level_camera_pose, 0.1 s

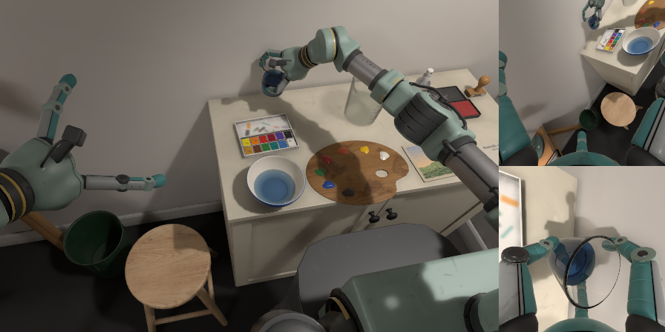R 78 656 776, -54 74 39, 20 -33 92, 76, tips 0 -47 146, 37 22 146, -42 23 147. L -223 405 303, 26 54 80, 92 10 -37, 142, tips 0 109 127, 93 -53 131, -93 -53 131. Camera 1563, 1 83 56, 100 -2 0
R520664444446574539520467592076t500500500i500500500m500500500 L444601326526554580592510463142t500500500i500500500m500500500

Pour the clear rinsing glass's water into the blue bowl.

R521663438443575534514468594061t500513498i487493498m523489495 L444601326526554580592511463142i503499497m497499497
